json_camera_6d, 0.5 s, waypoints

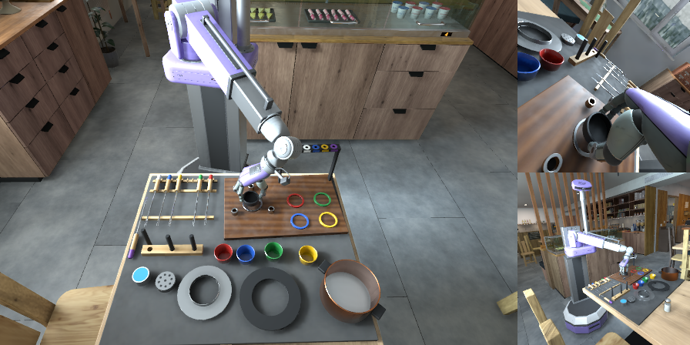R -28 81 985, -3 70 72, -100 3 -7, 48, tips 15 14 122, 24 78 123, 6 77 123, -8 28 64, -17 31 56. Base. Camera 841, 3 -69 -72
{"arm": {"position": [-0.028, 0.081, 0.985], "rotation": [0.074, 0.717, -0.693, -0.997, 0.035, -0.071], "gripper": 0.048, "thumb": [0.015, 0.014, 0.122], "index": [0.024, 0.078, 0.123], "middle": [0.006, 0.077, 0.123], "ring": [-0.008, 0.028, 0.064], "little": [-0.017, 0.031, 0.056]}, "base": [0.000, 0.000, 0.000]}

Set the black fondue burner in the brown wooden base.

{"arm": {"position": [-0.024, 0.084, 0.990], "rotation": [0.075, 0.718, -0.692, -0.997, 0.037, -0.070], "gripper": 0.033, "thumb": [0.016, 0.035, 0.118], "index": [0.023, 0.066, 0.122], "middle": [0.006, 0.065, 0.120], "ring": [-0.008, 0.028, 0.063], "little": [-0.017, 0.031, 0.057]}, "base": [0.000, 0.000, 0.000]}
